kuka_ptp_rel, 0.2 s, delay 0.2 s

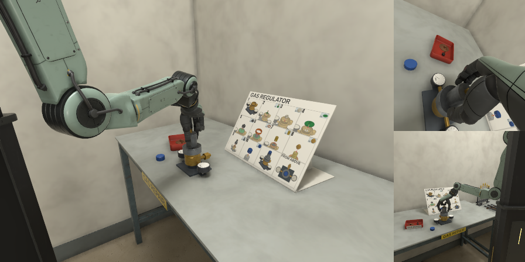R joints -55 4 94 15 -64 -26, 317 463 926, 0 0 -100, 19 98 0, 57, tips 19 18 149, 31 94 150, 9 94 150, -13 48 80. Torso joints 833. Base. Camera 365 -385 1235, -3 95 -31, 100 1 -6

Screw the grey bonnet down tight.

PTP_REL {A1 1.99, A2 4.05, A3 -5.41, A4 6.46, A5 -7.11, A6 -16.63}
GRIP(57.0)
